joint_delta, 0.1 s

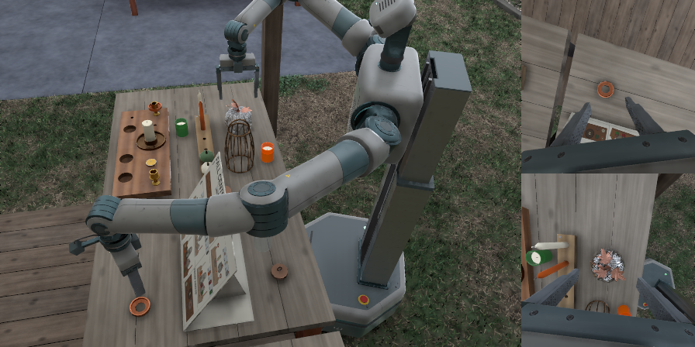R joints 112 37 -113 109 -75 74 -42, 557 -148 174, 0 0 -100, -95 -31 0, 128. L joints 108 58 -120 55 -75 84 -139, 632 692 132, -1 -1 -100, 73 -68 0, 76. Torso joints 685. Base. Camera 206 1177 1065, 13 -71 -70, -98 -20 2

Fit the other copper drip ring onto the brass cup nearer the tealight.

R500500500500500500500500 L432501509483508440486500 B500500500
